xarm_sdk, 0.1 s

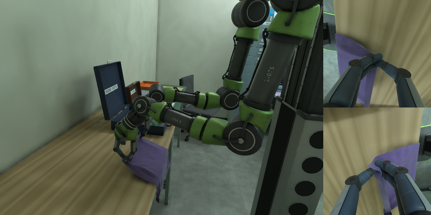R 530 -138 904, 2 0 -100, -100 8 -2, 0, tips 0 -3 146, 12 3 146, -12 5 147. L 531 89 904, 3 1 -100, 100 9 3, 0, tips 0 2 142, 12 4 144, -12 -3 146. Base. Camera 291 768 1356, 14 -94 -31, -99 -16 5
right.set_servo_cartesian([530.2, -138.3, 903.8, -178.7, 0.0, -94.8])
right.set_gripper_position(0)
right.move_thumb(0.0, -3.5, 145.7)
right.move_index(11.5, 2.9, 146.0)
right.move_middle(-11.5, 5.3, 147.3)
left.set_servo_cartesian([530.6, 89.2, 904.0, 178.3, -0.2, 95.2])
left.set_gripper_position(0)
left.move_thumb(0.0, 2.5, 142.3)
left.move_index(11.5, 3.8, 143.9)
left.move_middle(-11.5, -2.8, 146.4)
base.move(0.0, 0.0, 0.0)

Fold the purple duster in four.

right.set_servo_cartesian([560.6, -137.7, 903.0, -179.1, 0.0, -94.9])
right.move_thumb(0.0, 27.8, 124.2)
right.move_index(11.5, -21.5, 131.6)
right.move_middle(-11.5, -20.2, 132.3)
left.set_servo_cartesian([561.2, 90.8, 903.3, 178.7, -0.4, 95.0])
left.move_thumb(0.0, -20.5, 126.8)
left.move_index(11.5, 21.4, 132.5)
left.move_middle(-11.5, 20.4, 132.3)
base.move(0.0, -0.2, 0.0)
